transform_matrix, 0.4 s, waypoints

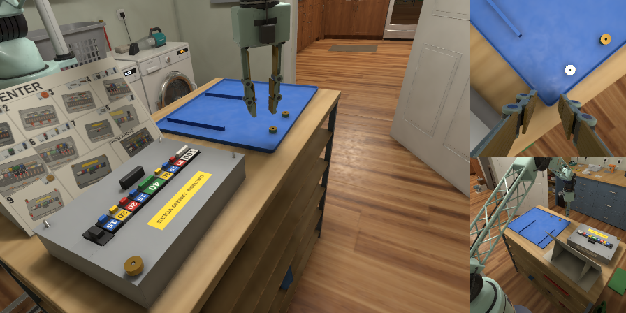R 994 140 1011, 0 -1 -100, 72 69 0, 44. Base. Camera 1305 -487 1312, -46 69 -55, 86 51 -9
matrix: -0.689 0.725 0.001 0.994 0.725 0.689 -0.008 0.140 -0.007 -0.005 -1.000 1.011; gripper: 0.044
base: 0.000 0.000 0.000

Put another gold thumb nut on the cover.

matrix: -0.931 0.364 0.004 0.989 0.364 0.931 0.000 0.215 -0.004 0.001 -1.000 0.968
